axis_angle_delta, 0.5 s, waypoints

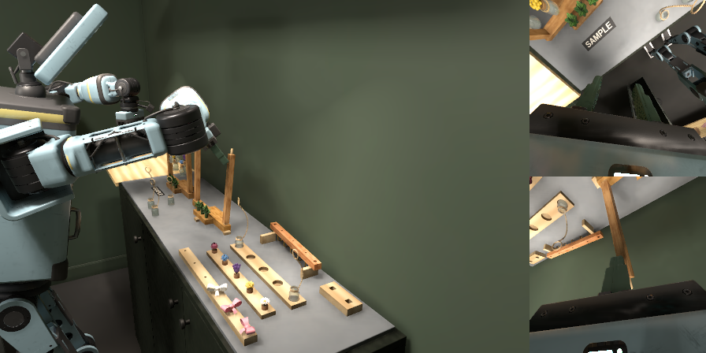R 527 -117 257, 56 -15 -81, 28 96 2, 0. L 348 362 236, -1 -1 -100, -76 -65 2, 51. Base. Camera 45 -1235 602, 46 83 -31, 87 -49 1

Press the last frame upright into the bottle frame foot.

right position: -1.3 -0.1 0.3
left rotation: -0.12 0.99 -0.01 0.1
base: 0.0 0.0 0.0
